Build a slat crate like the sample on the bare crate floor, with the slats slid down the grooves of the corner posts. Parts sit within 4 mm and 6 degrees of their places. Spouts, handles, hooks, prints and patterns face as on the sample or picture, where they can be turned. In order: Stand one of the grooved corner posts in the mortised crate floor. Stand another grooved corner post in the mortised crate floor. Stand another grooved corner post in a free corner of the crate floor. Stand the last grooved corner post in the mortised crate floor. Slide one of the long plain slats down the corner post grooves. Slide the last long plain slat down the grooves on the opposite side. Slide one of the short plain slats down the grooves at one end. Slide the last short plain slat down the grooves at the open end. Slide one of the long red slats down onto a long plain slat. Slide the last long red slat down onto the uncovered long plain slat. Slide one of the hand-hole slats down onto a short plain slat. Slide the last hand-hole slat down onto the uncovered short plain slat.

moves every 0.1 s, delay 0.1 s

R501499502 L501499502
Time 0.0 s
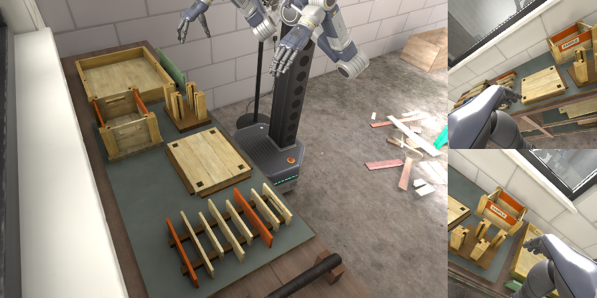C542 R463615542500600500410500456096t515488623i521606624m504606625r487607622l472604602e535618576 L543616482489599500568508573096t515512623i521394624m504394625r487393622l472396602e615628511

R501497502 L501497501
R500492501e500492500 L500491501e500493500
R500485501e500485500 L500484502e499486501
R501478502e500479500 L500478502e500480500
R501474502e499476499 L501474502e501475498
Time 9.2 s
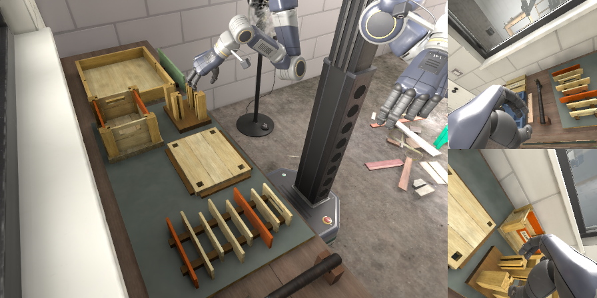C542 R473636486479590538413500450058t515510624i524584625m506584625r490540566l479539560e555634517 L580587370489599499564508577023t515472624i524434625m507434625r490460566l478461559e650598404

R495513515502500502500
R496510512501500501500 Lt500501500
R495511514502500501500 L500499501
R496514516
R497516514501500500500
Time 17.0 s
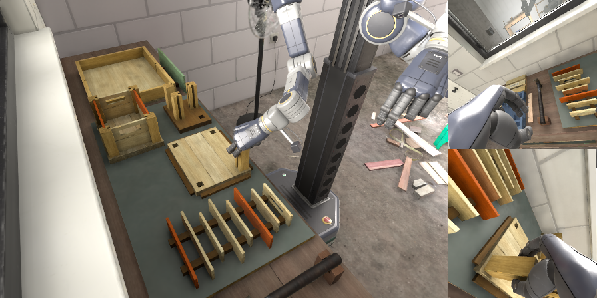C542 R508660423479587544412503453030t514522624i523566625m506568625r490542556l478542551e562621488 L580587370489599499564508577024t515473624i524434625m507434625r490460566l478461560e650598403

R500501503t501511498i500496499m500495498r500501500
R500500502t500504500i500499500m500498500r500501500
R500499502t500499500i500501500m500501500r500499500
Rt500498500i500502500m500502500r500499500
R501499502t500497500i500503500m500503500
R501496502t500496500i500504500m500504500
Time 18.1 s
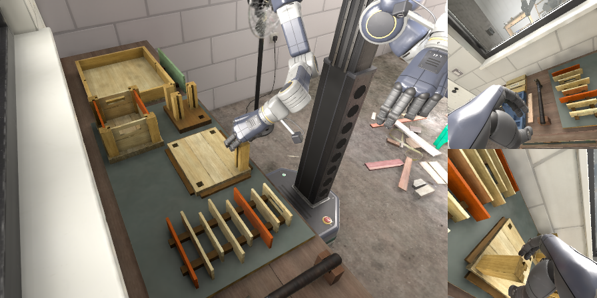C542 R507647423480587544412504453058t515510624i523582625m507583625r490541562l478540555e565618486 L580587370489599499564508577024t515473624i524434625m507434625r490460566l478461560e650598404

R480478530500486500500r500500502l501498503
R475491537500483500500r500500502
R473498538500482500500r500500502
R473501538499481500500l500501501
R473501538499481500500e484518538
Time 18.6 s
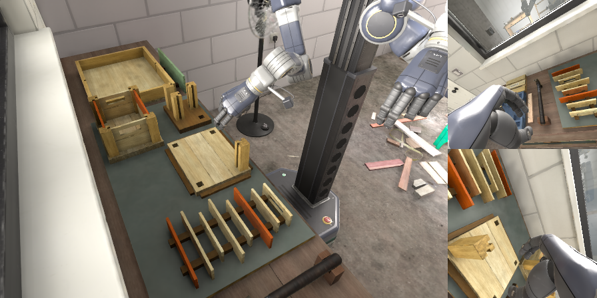C542 R495639439468588536429504429059t515510624i524583625m507584625r490540566l479538558e558630503 L580587371489599499564508577024t515473624i524434625m507434625r490460566l478461560e650598404

R473501538500482500500l500501501e484514537
R473500538500482500500e481512537
R473500538499481500500e481509537
R473501538499481500500e485506534
R473501538499481500500e490503526
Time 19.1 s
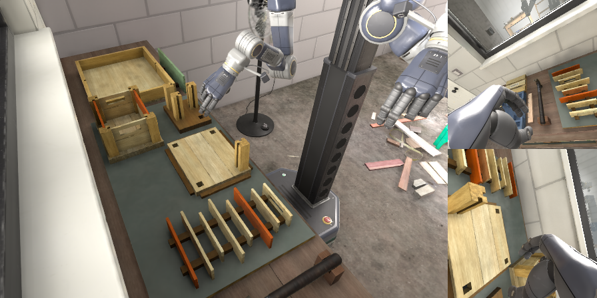C542 R478639459458588522459503409059t515510624i524583625m507584625r490540566l479539559e548636523 L580587370489599499564508577024t515473624i524434625m507434625r490460566l478461560e650598404

R474501538499481500500e495502513
R474501538500481500500e499500492
R473501538500482500500e497497468
R474501536499482500500
R474502535499481500500
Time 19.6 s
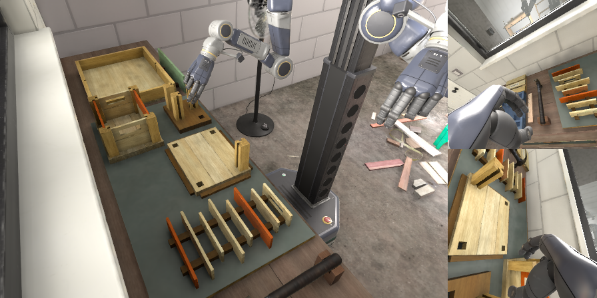C542 R463640479453588505493502400059t515510624i524583625m507584625r490540566l479539559e545635515 L580587370489599499564508577024t515473624i524434625m507434625r490460566l478461560e650598404

R473501537500481500500
R472500538500482501500
R476500533500485501500
R481500527500488500500
R484500524500489500500
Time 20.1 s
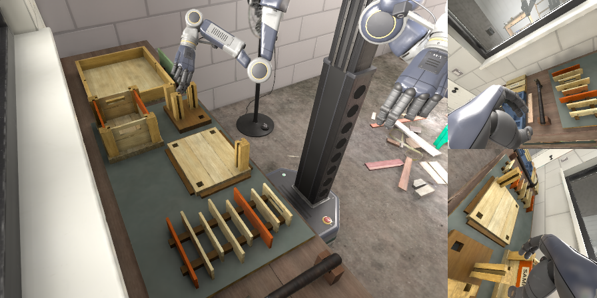C542 R448640496454588488526500403059t515510624i524583625m507584625r490540566l479539559e520627501 L579587370489599499564508577024t515473624i524434625m507434625r490460566l478461560e650598404

R484500523500490501500e474500528
R484502523500490501500e481507547
R484505524500490500500e483504549
R484506524500490500500e483498542
R487510521500493500500e488496527
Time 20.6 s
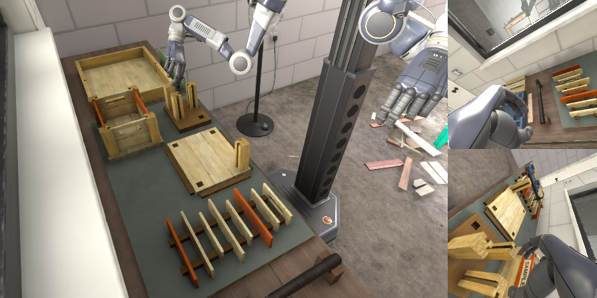C542 R439641508457588478545500411059t515510624i524583625m507584625r490540566l479539559e507627521 L580587370489599499564508577024t515473624i524434625m507434625r490460566l478461560e650598404

R490514515500497500500
R495509508
hold
R501499501500500501500
hold
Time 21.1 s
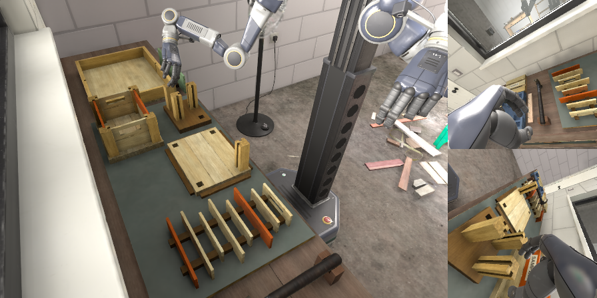C542 R435646513459588476550500413059t515510624i524583625m507584625r490540566l479539559e505626525 L580587370489599499564508577024t515473624i524434625m507434625r490460566l478461560e650598404

hold
R500508499t500505500i500496500m500496500
R500516498i500495500m500495500
R501522498500499499500t500505500i500495500m500495500
R501523500t500504500i500495500m500495500
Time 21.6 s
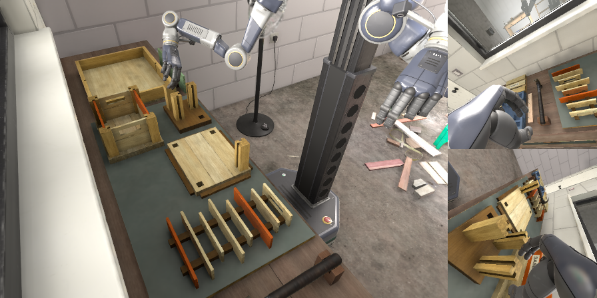C542 R435651512458588476550500413051t515513624i524579625m507580625r490540566l479539559e507627525 L580587370489599499564508577024t515473624i524434625m507434625r490460566l478461560e650598404

R501520501t500504500i500495500m500495500
R501516501t500504500i500495500m500495500
R501509501t500504500i500495500m500495500
R501504501t500504500i500495500m500495500
Rt500504500i500495500m500495500
